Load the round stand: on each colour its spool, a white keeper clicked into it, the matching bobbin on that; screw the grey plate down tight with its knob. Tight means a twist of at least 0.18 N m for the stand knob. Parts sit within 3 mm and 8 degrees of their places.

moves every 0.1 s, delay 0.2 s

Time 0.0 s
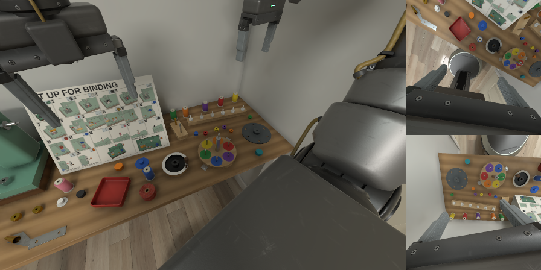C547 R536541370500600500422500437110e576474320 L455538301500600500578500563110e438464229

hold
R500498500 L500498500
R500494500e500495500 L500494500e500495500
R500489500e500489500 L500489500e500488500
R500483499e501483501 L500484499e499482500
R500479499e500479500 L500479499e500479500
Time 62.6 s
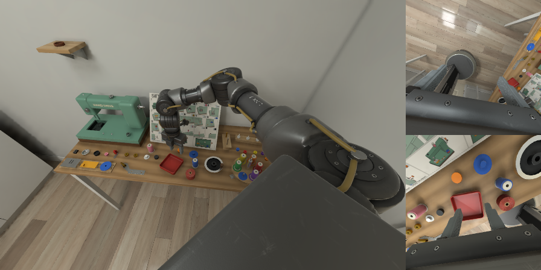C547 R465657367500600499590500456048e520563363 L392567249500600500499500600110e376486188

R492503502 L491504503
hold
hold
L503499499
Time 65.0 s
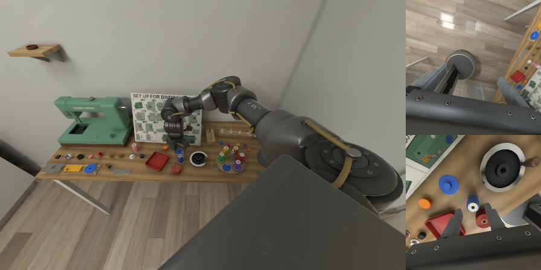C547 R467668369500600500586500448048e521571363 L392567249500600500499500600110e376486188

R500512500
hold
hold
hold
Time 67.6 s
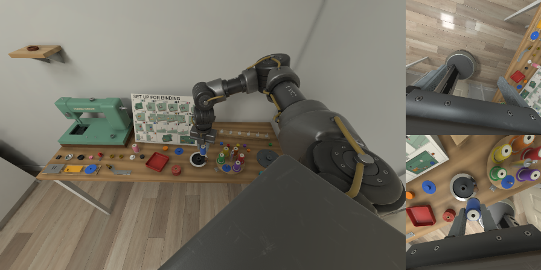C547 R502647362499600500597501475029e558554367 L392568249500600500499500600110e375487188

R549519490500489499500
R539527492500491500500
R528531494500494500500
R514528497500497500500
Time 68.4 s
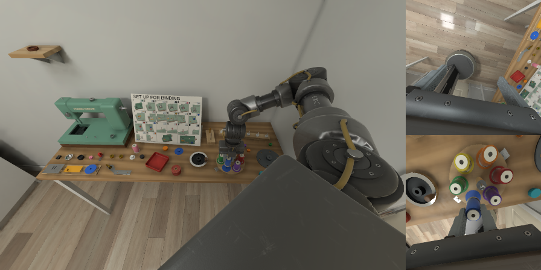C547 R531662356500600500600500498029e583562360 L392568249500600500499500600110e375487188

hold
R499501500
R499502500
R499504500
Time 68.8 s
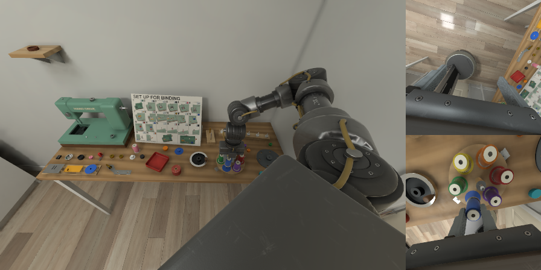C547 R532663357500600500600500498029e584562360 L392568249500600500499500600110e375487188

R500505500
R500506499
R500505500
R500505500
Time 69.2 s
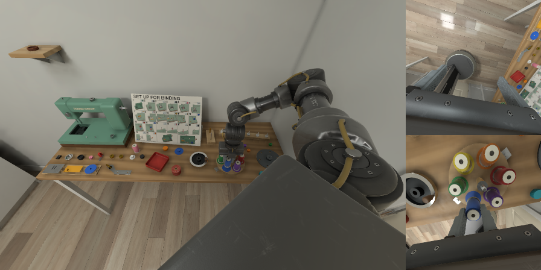C547 R531664357500600500600500498029e583563360 L392568249500600500499500600110e375487188

R500506500
R500506499
R500505500
R500505500
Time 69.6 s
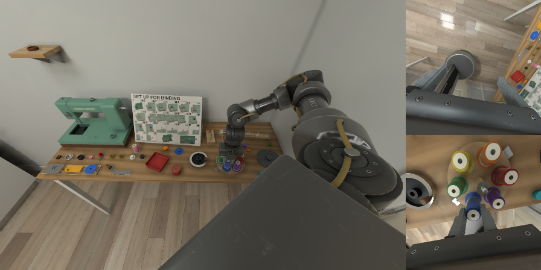C547 R531667357500600500600500498029e583564360 L392568249500600500499500600110e375487188

R500506500
R500506500
R500505500
R500505500
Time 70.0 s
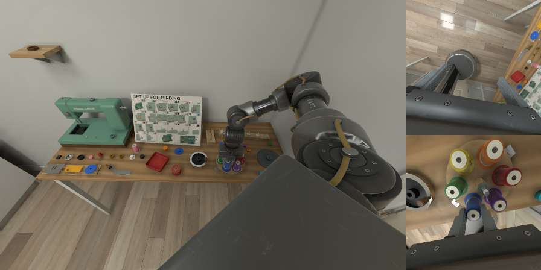C547 R531669356500600500600500498029e582565360 L392568249500600500499500600110e375487188

R500505500
R500505500
R500503500
hold
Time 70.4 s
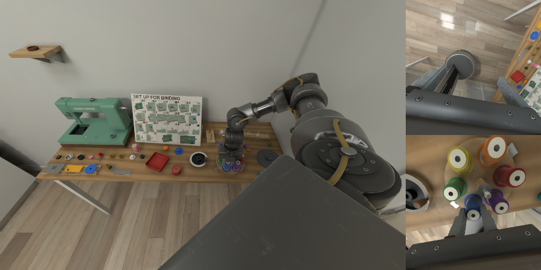C547 R531671356500600500600500498029e581567360 L392568249500600500499500600110e375487188

hold
R500500500500500500510
hold
hold
hold
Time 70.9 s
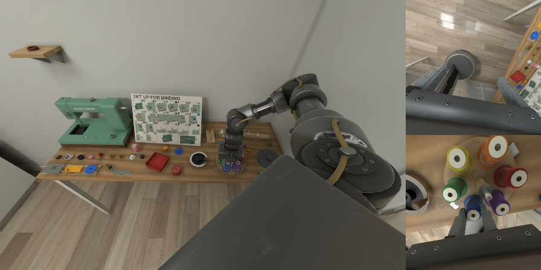C547 R531672357500600500600500498029e581567360 L392568249500600500499500600110e375487188

hold
R500495499
R500490499
R500485500
R500480501500499500482
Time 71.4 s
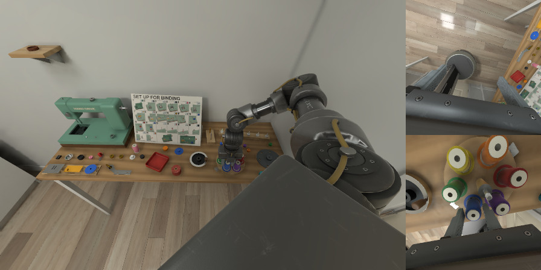C547 R531672356500600500600500498039e581567360 L392568249500600500499500600110e375487188

R501472502
R503463505500498500500
R508458512500495500500
R513458520500491500500
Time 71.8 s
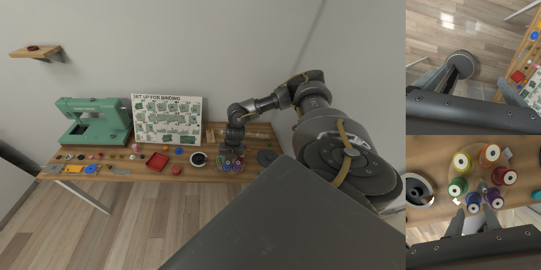C547 R531664357500600500600500498039e584563360 L392568249500600500499500600110e375487188

R519467528500486499500
R524477534500483499500e518486491
R527487537499482500500e516490491
R528495537500482500500
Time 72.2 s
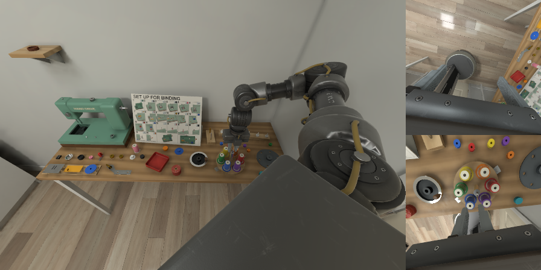C547 R536647364499600500599500511021e592555357 L392568249500600500499500600110e375487189

R530502535500481500500
R531505534501481500500
R533508532500481500500
R533511531501481499500
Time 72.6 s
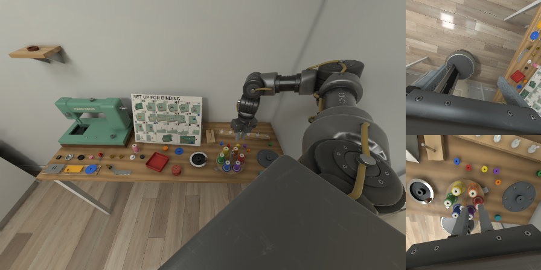C547 R547645379499600500593501536021e597553353 L392568249500600500499500600110e375487188

R534514530501481499500
R535515528501481500500
R536517527500481500500
R538518526500481500500
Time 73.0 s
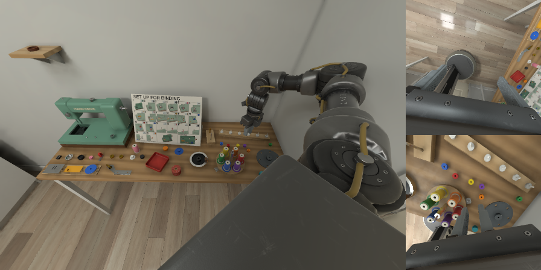C547 R561649392500600500581500559021e599554352 L392568249500600500499500600110e375487188

R539519524501481500500
R540520523501481500500e490506506
R540521521501481500500
R541520521501481500500
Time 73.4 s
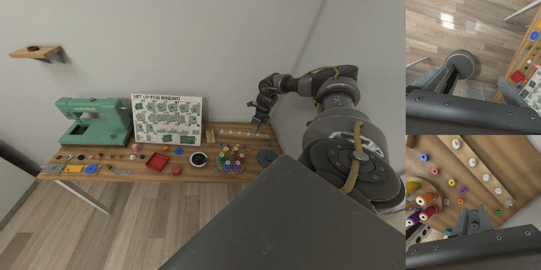C547 R576656402499600499563501578021e597557353 L392568249500600500499500600110e375487188

R541521517500483499500
R538521516500484499500
R530517512501487500500
R521513507501491500500
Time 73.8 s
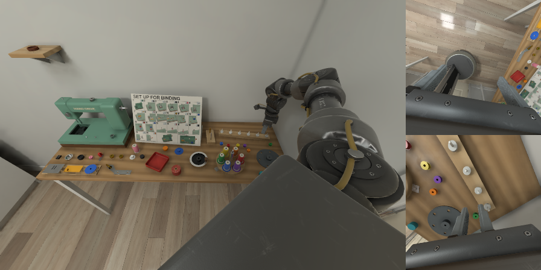C547 R593665411500600499540501591021e590562357 L392568249500600500499500600110e375487188

R511507503
R503503501
hold
hold
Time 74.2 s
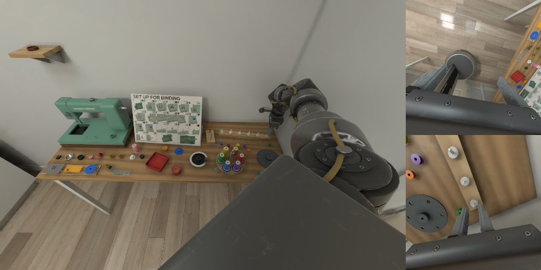C547 R602670414500600500527501596021e583571358 L392568249500600500499500600110e375487188

hold
R500508500
R500516500
R499519500
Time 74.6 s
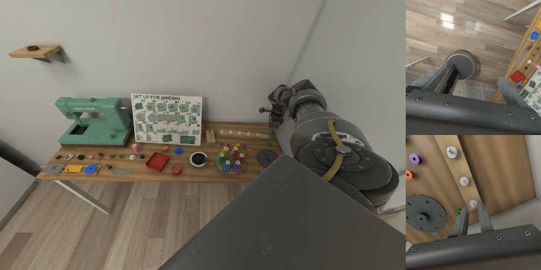C547 R602670414500600500528500596021e583572358 L392568249500600500499500600110e375487188

R500516500
R500510500
hold
hold
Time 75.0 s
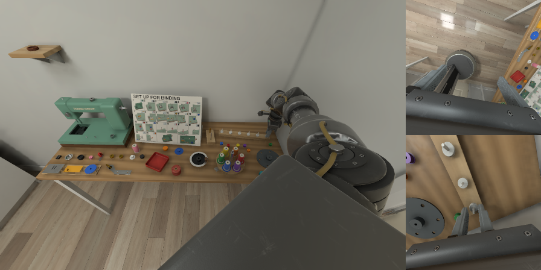C547 R602677414500600500528500596021e579579358 L392568249500600500499500600110e375486188

R500499500500500500478
hold
hold
hold
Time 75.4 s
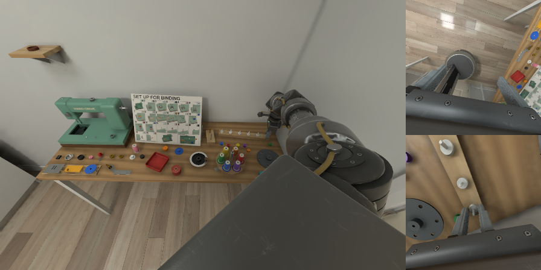C547 R602678414500600500528500596021e578581358 L392568249500600500499500600110e375487188

hold
hold
R500499500
R500496500
R500492500
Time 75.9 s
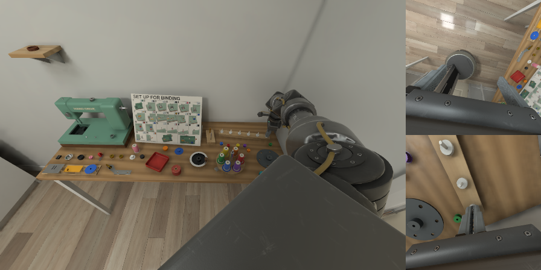C547 R602678414500600500528500596004e578581358 L392568249500600500499500600110e375487188

R499487500
R499484499
R492479495
R482476490
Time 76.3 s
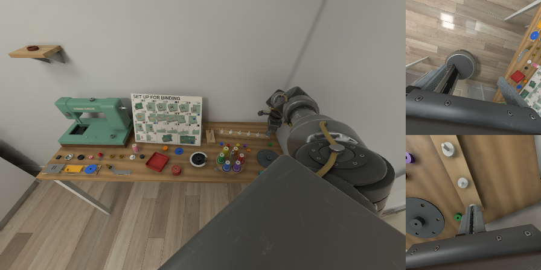C547 R602675414500600500528500596004e580577358 L392568249500600500499500600110e375487188

R467475484
R457478478
R450481475
R449484475
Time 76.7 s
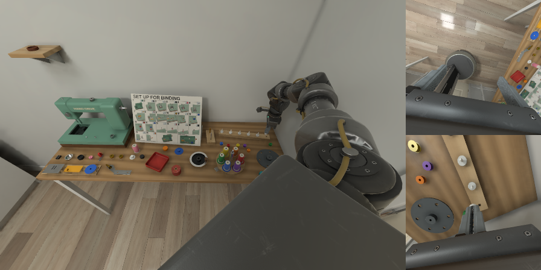C547 R595666411500600500528500596004e590563357 L392568249500600500499500600110e375487188

R448487475
R447490474
R446491474
R447492473e489494507
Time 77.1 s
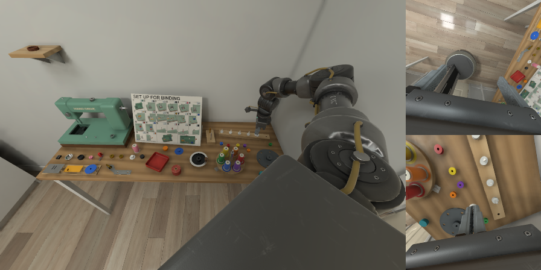C547 R578660403500600500528500596004e596557354 L392568249500600500499500600110e375487189

R447493474
R448494474
R448497474
R453499477
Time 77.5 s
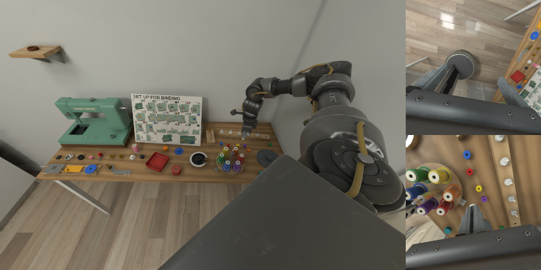C547 R554656391500600500528500596004e593555356 L392568249500600500499500600110e375487188

R463504482
R475507488
R488506493
R496502498
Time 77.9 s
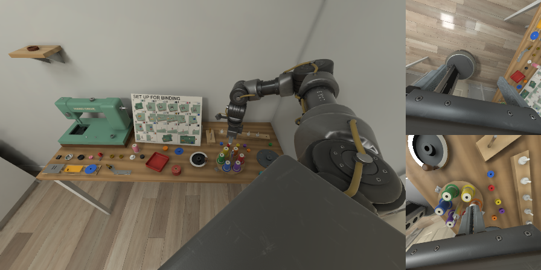C547 R535656382500600500528500596004e583556361 L392568249500600500499500600110e375487188

hold
hold
hold
R500503499
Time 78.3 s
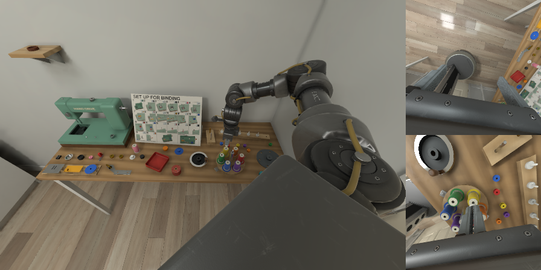C547 R531657380500600500528500596004e581557362 L392568249500600500499500600110e375487188

R501506499
R501508499
R500508500
R500509500
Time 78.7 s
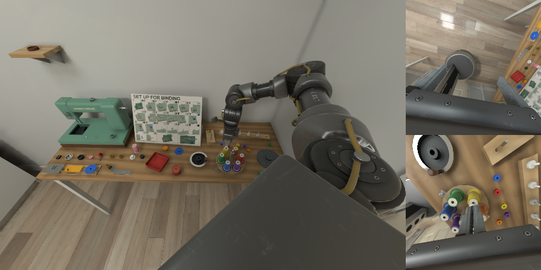C547 R532659380500600500528500596004e581557362 L392568249500600500499500600110e375487188

R500510500
R500510500
R500510500
R500510500
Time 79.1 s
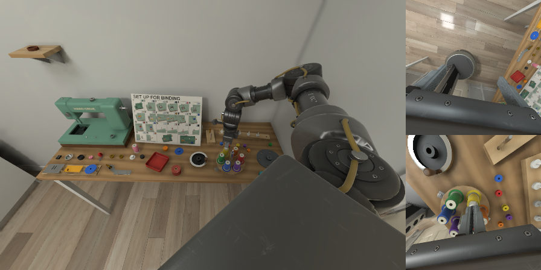C547 R532663380500600500528500596004e580559362 L392568249500600500499500600110e375487188

R500509500
R500511500
R501513500
R500513500
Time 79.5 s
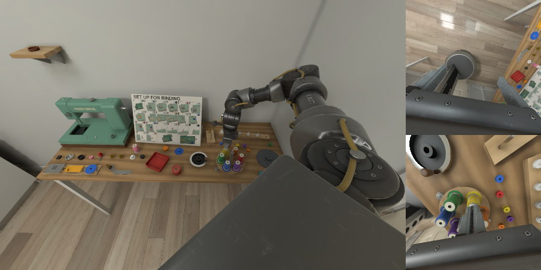C547 R532665381500600500528500596004e579561363 L392568249500600500499500600110e375487189

R501511500
R501507500
R501502500
R501498500
R500496500e499494501
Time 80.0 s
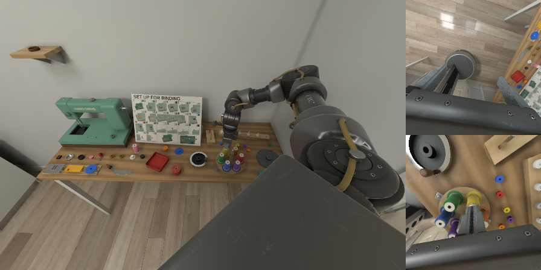C547 R532665381500600500528500596004e579561363 L392568249500600500499500600110e375487189

R500495499
hold
hold
hold
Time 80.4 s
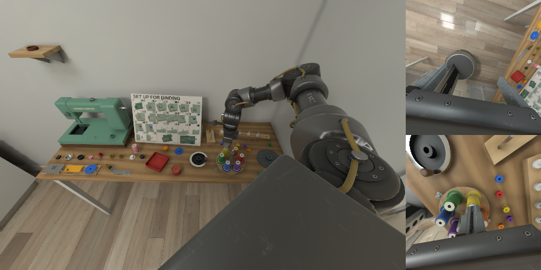C547 R532664380500600500528500596004e579559362 L392568249500600500499500600110e375486188

hold
R500502500
R500504499500500500510
hold
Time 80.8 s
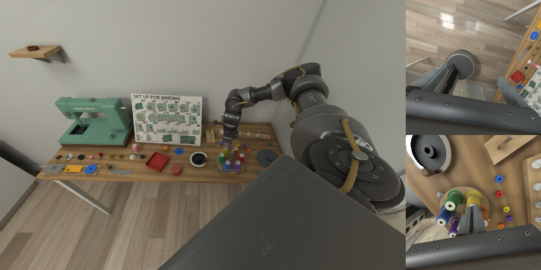C547 R532663380500600500528500596004e579559362 L392568249500600500499500600110e375486188

hold
hold
R500499501
R500496501
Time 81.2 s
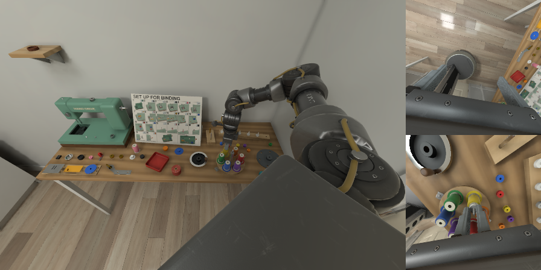C547 R532665380500600500528500596014e579560362 L392568249500600500499500600110e375487188

R500491500
R500486499
R501483500500500500508
R505480503
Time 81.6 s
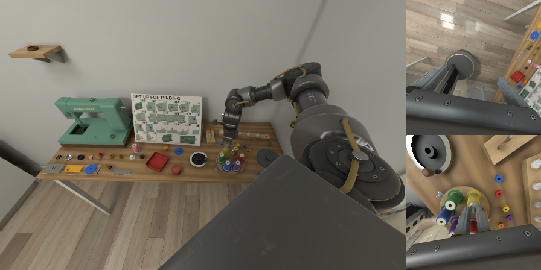C547 R532662380500600500528500596014e579559362 L392568249500600500499500600110e375487188

R511479507
R522484515
R534492522
R541500526
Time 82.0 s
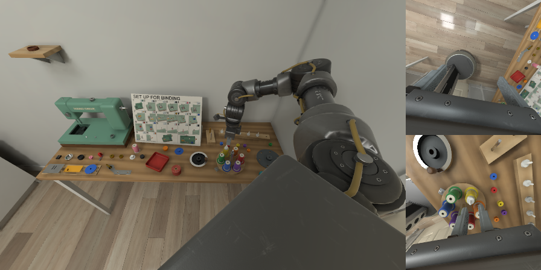C547 R535654382500600500528500596022e583555361 L392568249500600500499500600110e376487188

R544506528
R545510529
R544512529
R544514528
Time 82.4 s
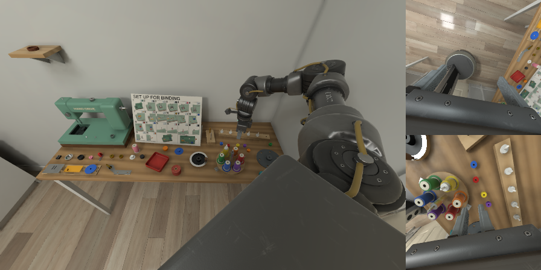C547 R551655392499600499528501596022e590555357 L392568249500600500499500600110e375487188

R542515528e496505502
R543517528
R541517528
R540519525
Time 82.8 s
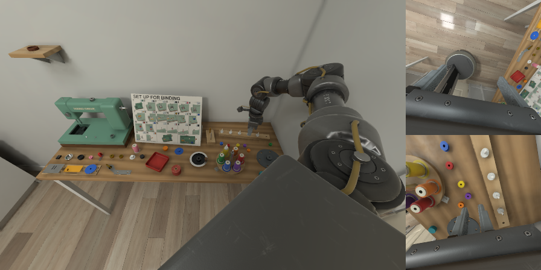C547 R569660404499600499528501596022e591557357 L392568249500600500499500600110e375486188

R536518523
R528516518
R518512512
R509507506
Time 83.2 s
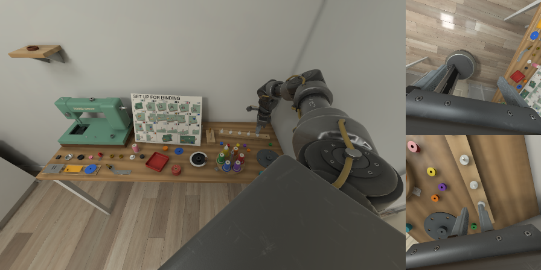C547 R585668414499600499528501596022e584564359 L392568249500600500499500600110e375486188

hold
hold
hold
R500509500
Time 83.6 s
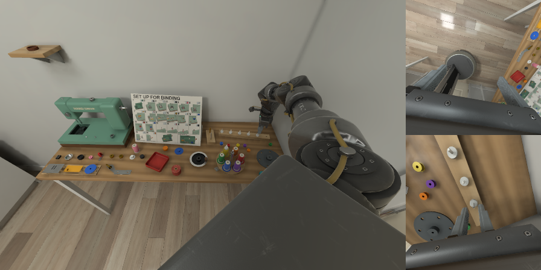C547 R588670416500600500528500596022e579569361 L392568249500600500499500600110e375486188

R500517500
R500519500
R500515501
R500510500
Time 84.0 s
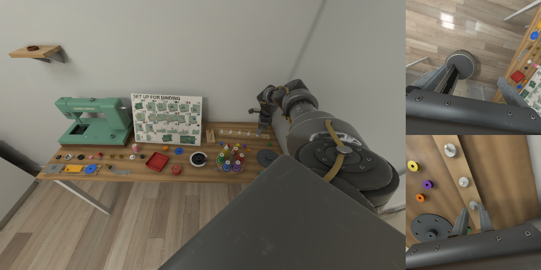C547 R588674416500600500528500596022e577573361 L392568249500600500499500600110e375486188

hold
hold
R499499500500500500478
hold
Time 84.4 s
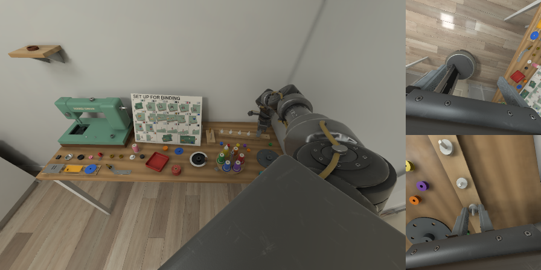C547 R588678416500600500528500596022e574577360 L392568249500600500499500600110e375486188

hold
hold
hold
hold
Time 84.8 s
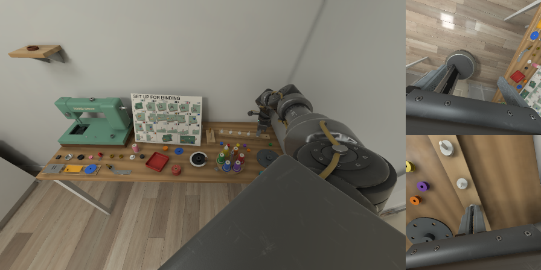C547 R588678416500600500528500596004e574577360 L392568249500600500499500600110e375486188

hold
R500496500
R500492500
R500487500
R500483499
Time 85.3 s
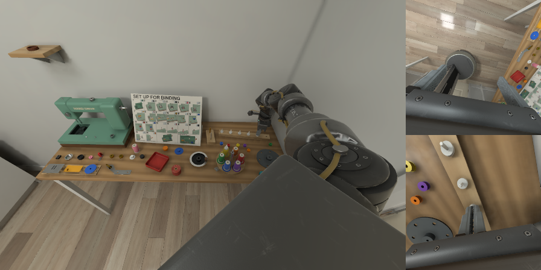C547 R588677416500600500528500596004e574577360 L392568249500600500499500600110e375486188

R494475495
R486469489
R475465481
R467467474
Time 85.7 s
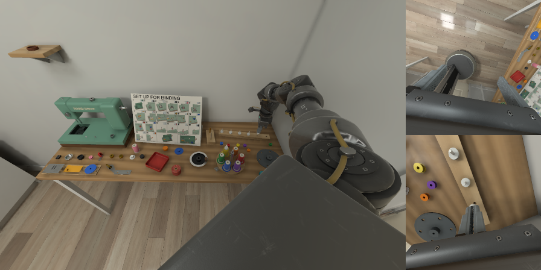C547 R586669415500600500528500596004e579569360 L392568249500600500499500600110e375486188

R461471470
R458475468
R457479467
R456482466
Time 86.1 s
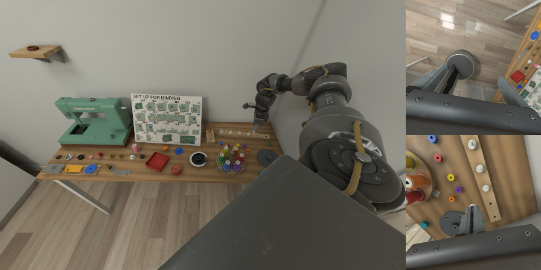C547 R573656405500600501528499596004e592557356 L392568249500600500499500600110e375486189

R456485466499500500500e499492501
R455487466e492493505
R454490465e488495507
R453493464e483497510
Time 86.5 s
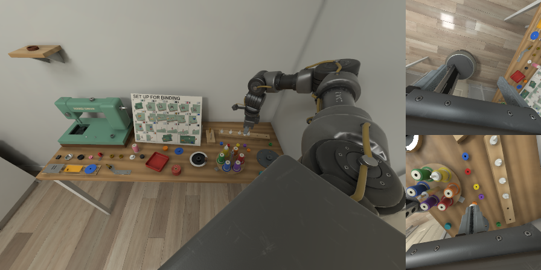C547 R555649392500600501528499596004e596553354 L392568249500600500499500600110e375486188

R454499465
R455503466
R460513469
R468520475
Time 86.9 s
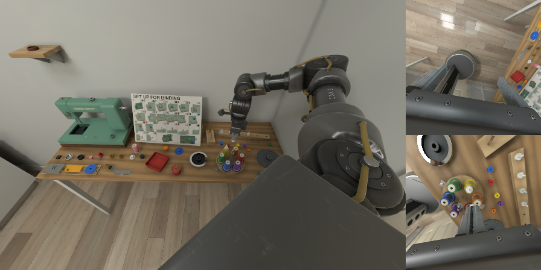C547 R536647377500600500528500596004e589552358 L392568249500600500499500600110e375486188

R480524484
R490522492
R497514498
hold
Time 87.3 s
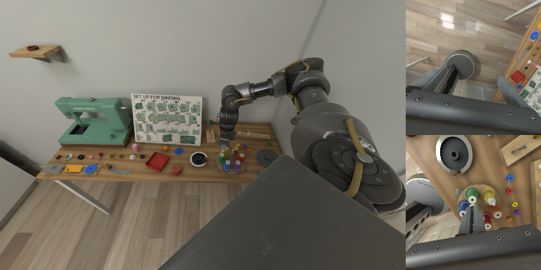C547 R525654369500600500528500596004e578555363 L392568249500600500499500600110e376486188

R501500500
hold
hold
R500503500
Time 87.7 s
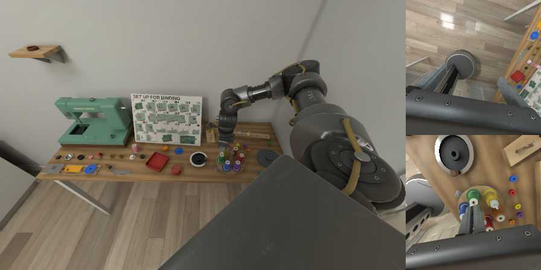C547 R525657368500600500528500596004e577557363 L392568249500600500499500600110e375486188

R500507501
R500509501
R500508500
R500508499
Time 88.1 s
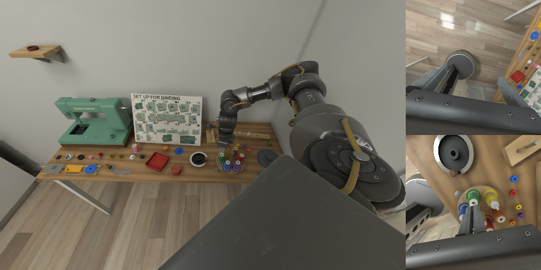C547 R525659369500600500528500596004e577558363 L392568249500600500499500600110e375486188

R500509500
R500510500
R500511500
R500510500
